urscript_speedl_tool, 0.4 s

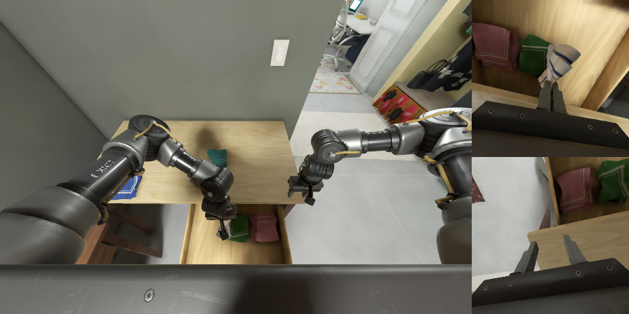R 258 622 283, 0 100 0, -100 0 0, 50. L -50 691 208, 6 99 9, -100 6 0, 2. Base. Head 0 52. Camera 1504, 0 79 61, 100 0 0

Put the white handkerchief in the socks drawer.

speedl(in_tool([0.000, 0.000, 0.000, 0.00, 0.00, 0.00]), a=5) # right
rq_move(138) # right
speedl(in_tool([0.007, 0.074, 0.053, 0.09, -0.03, -0.01]), a=5) # left
rq_move(255) # left
set_base([0.000, 0.000, 0.000])
set_head([0.00, 0.00])
